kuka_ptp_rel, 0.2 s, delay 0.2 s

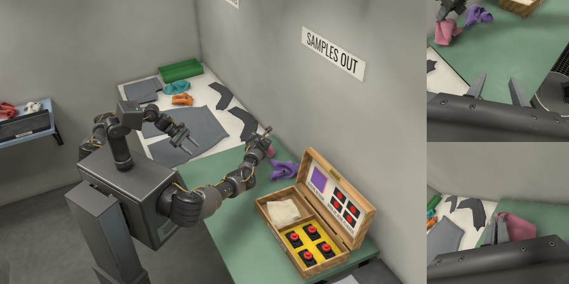R joints 62 0 -41 34 -15 -25 61, 869 -65 98, 82 28 -50, 13 -94 -31, 3. L joints 68 48 -70 98 -54 10 42, 573 179 127, 19 -71 -68, -97 -2 -24, 50. Torso joints 758. Base. Camera -523 -954 1376, 59 53 -61, 61 -79 -9

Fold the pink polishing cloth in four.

R: PTP_REL {A1 -0.09, A2 0.05, A3 0.22, A4 0.12, A5 -0.03, A6 -0.07, A7 -0.20}
R: GRIP(0.0)
L: PTP_REL {A1 -1.77, A2 -0.52, A3 -0.67, A4 -1.55, A5 1.51, A6 -0.26, A7 -2.08}
SET_torso({t1 18.9})
